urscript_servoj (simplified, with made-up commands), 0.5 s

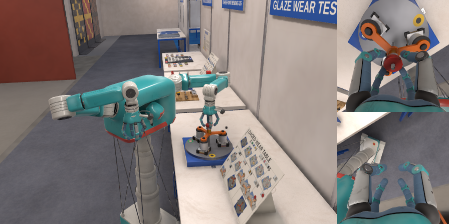R joints 98 90 -70 122 -63 98 -12, 343 -330 333, 0 0 -100, -40 -92 0, 38, tips 0 -26 123, 26 0 123, 0 26 123, -25 0 123. L joints 75 64 -63 125 -85 93 33, 361 219 193, -1 1 -100, 72 -70 -2, 48, tips 0 30 123, 30 0 123, 0 -31 123, -30 0 123. Torso joints 497. Base. Camera 1217 -1003 897, -64 66 -38, 73 69 -4
right: servoj([1.7035, 1.5791, -1.2163, 2.1211, -1.0942, 1.7079, -0.2069])
right: rq_move(179)
right: set_thumb([0.000, -0.026, 0.123])
right: set_index([0.026, 0.000, 0.123])
right: set_middle([0.000, 0.026, 0.123])
right: set_ring([-0.025, 0.000, 0.123])
left: servoj([1.3126, 1.1084, -1.0935, 2.1858, -1.4857, 1.6263, 0.5816])
left: rq_move(158)
left: set_thumb([0.000, 0.030, 0.123])
left: set_index([0.030, 0.000, 0.123])
left: set_middle([0.000, -0.031, 0.123])
left: set_ring([-0.030, 0.000, 0.123])
set_torso([0.497])
set_base([0.000, 0.000, 0.0000])

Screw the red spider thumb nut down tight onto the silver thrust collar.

right: servoj([1.7083, 1.5777, -1.2115, 2.1140, -1.0878, 1.7168, -0.2075])
right: set_thumb([0.000, -0.025, 0.123])
right: set_middle([0.000, 0.025, 0.123])
left: servoj([1.3704, 1.1296, -1.1537, 2.1906, -1.4618, 1.5865, 1.7724])
left: set_middle([0.000, -0.030, 0.123])
set_torso([0.493])
set_base([0.000, 0.000, 0.0002])
